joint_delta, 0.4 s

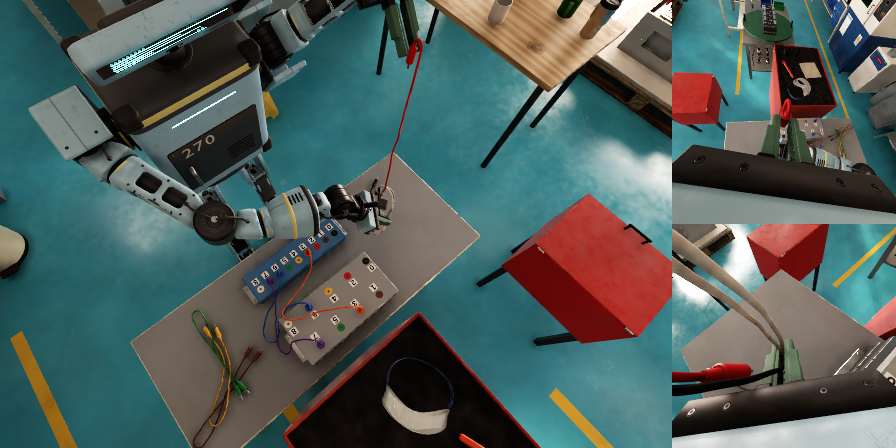R joints 82 -16 -92 55 57 -41 23, 511 267 166, 39 58 -71, 84 -54 2, 4. L joints 152 48 -86 88 -79 90 -149, 440 267 736, 74 -19 -64, -25 -97 0, 11. Torso joints 513. Base. Camera 734 -132 1149, -29 26 -92, 63 77 2

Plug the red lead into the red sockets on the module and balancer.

R466488490459489531481496 L519477528444463469478489 B500500500
